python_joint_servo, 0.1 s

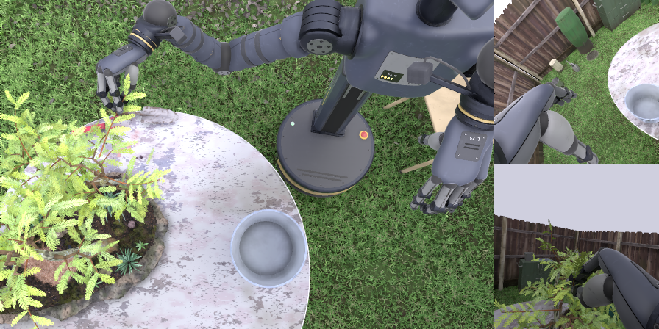R joints 1 48 74 114 -121 75 -160, 362 -647 678, 82 -2 -58, 44 -63 64, 0, tips 10 42 123, 25 48 125, 6 52 125, -10 41 57, -22 41 52. L joints 142 9 -87 79 104 -98 71, 437 -40 817, 0 0 -100, -100 0 0, 96, tips 15 12 123, 21 -106 124, 4 -106 125, -13 -107 122, -28 -104 102. Torso joints 862. Camera 613 -307 1429, -22 -5 -97, -17 99 -1
right.servo_j([0.015, 0.833, 1.298, 1.992, -2.113, 1.315, -2.789])
right.gripper.move(0.000)
right.move_thumb(0.010, 0.042, 0.123)
right.move_index(0.025, 0.048, 0.125)
right.move_middle(0.006, 0.052, 0.125)
right.move_ring(-0.010, 0.041, 0.057)
right.move_little(-0.022, 0.041, 0.052)
left.servo_j([2.487, 0.159, -1.522, 1.381, 1.817, -1.708, 1.246])
left.gripper.move(0.096)
left.move_thumb(0.015, 0.012, 0.123)
left.move_index(0.021, -0.106, 0.124)
left.move_middle(0.004, -0.106, 0.125)
left.move_ring(-0.013, -0.107, 0.122)
left.move_little(-0.028, -0.104, 0.102)
torso.move(0.862)

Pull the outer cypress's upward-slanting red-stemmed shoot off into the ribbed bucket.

right.servo_j([0.013, 0.840, 1.314, 2.002, -2.104, 1.335, -2.781])
right.move_thumb(0.019, 0.063, 0.114)
right.move_index(0.020, 0.037, 0.120)
right.move_middle(0.005, 0.041, 0.119)
right.move_little(-0.021, 0.041, 0.051)
left.servo_j([2.488, 0.164, -1.521, 1.387, 1.818, -1.709, 1.248])
